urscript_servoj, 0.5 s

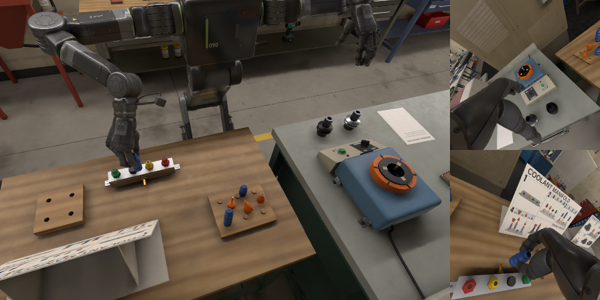R joints 116 84 -124 124 -128 69 -105, 406 -401 1012, 0 1 -100, 90 -44 0, 20, tips 15 29 124, 23 64 125, 7 64 126, -11 43 56, -22 42 51. L joints 103 86 -62 127 91 -94 41, 334 350 1224, 0 0 -100, -100 0 0, 96, tips 15 12 123, 21 -106 124, 4 -106 125, -13 -107 122, -28 -104 102. Torso joints 357. Base. Camera 917 -317 1640, -57 25 -78, 33 94 6
servoj([2.0314, 1.4632, -2.1639, 2.1713, -2.2384, 1.1993, -1.8256]) # right
rq_move(202) # right
set_thumb([0.015, 0.029, 0.124]) # right
set_index([0.023, 0.064, 0.125]) # right
set_middle([0.007, 0.064, 0.126]) # right
set_ring([-0.011, 0.043, 0.056]) # right
set_little([-0.022, 0.042, 0.051]) # right
servoj([1.7992, 1.4950, -1.0835, 2.2190, 1.5875, -1.6419, 0.7166]) # left
rq_move(0) # left
set_thumb([0.015, 0.012, 0.123]) # left
set_index([0.021, -0.106, 0.124]) # left
set_middle([0.004, -0.106, 0.125]) # left
set_ring([-0.013, -0.107, 0.122]) # left
set_little([-0.028, -0.104, 0.102]) # left
set_torso([0.357])
set_base([0.000, 0.000, 0.0000])

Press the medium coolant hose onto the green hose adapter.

servoj([1.9888, 1.7386, -2.1342, 2.1623, -2.3103, 1.1889, -1.9413]) # right
rq_move(241) # right
set_thumb([0.016, 0.041, 0.121]) # right
set_index([0.023, 0.060, 0.124]) # right
set_middle([0.006, 0.059, 0.123]) # right
set_ring([-0.011, 0.043, 0.057]) # right
set_little([-0.021, 0.041, 0.052]) # right
servoj([1.7987, 1.4948, -1.0839, 2.2189, 1.5862, -1.6419, 0.7165]) # left
set_base([0.000, 0.000, 0.0002])
